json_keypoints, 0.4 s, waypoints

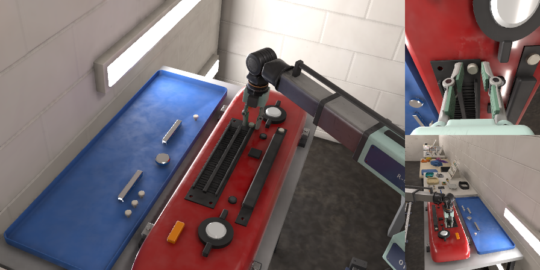R 193 -696 85, 0 0 -100, -66 75 0, 31. Base. Camera 917 268 1006, -38 -67 -64, -89 45 6
{"arm": {"points": [193.3, -695.6, 205.1, 209.7, -714.6, 85.0, 176.2, -676.6, 85.1]}, "base": [0.0, 0.0, 0.000]}

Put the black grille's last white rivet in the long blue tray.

{"arm": {"points": [193.3, -695.6, 205.1, 199.6, -703.1, 85.1, 186.3, -688.2, 85.1]}}
